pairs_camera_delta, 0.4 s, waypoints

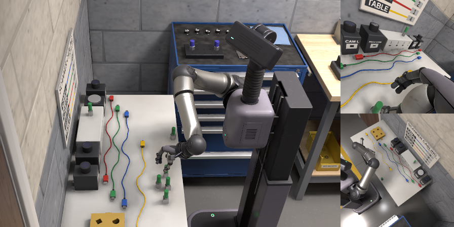R -30 197 1617, -36 81 46, -49 -58 65, 34, tips 12 16 105, 20 63 106, 5 63 105, -8 34 55. Base. Camera 1311, 5 -77 -64

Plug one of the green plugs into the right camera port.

position x=+3 y=-2 z=+1 rotation rx=-0.1 ry=+0.0 rz=+0.1 grip=-1 thumb thumb_x=+0 thumb_y=+0 thumb_z=+0 index index_x=+0 index_y=+0 index_z=+0 middle middle_x=+0 middle_y=+0 middle_z=+0 ring ring_x=+0 ring_y=+0 ring_z=-1 | base forward=+24 left=+14 turn_left=+0.0
